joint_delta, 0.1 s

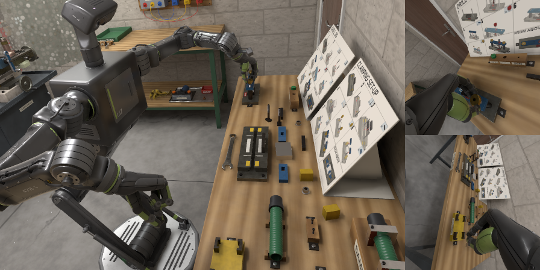R joints 63 85 -41 95 108 -75 -64, 453 -450 201, 35 -20 -91, 40 91 -4, 0, tips 14 37 123, 19 48 125, 6 44 68, -10 41 60, -22 40 55. L joints 88 78 -83 112 55 -97 91, 441 464 115, 0 0 -100, -48 -88 0, 21, tips 15 -29 124, 24 -66 125, 7 -64 125, -10 -43 56, -22 -42 51. Torso joints 387. Base. Camera 748 -837 703, -34 77 -54, 94 33 -12

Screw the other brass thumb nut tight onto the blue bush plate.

Rt501503499i500502500m500500500r500500500l501500501 L491501496502495508507485t502480493i498510497m499510496r500500500l500500500 B500500500
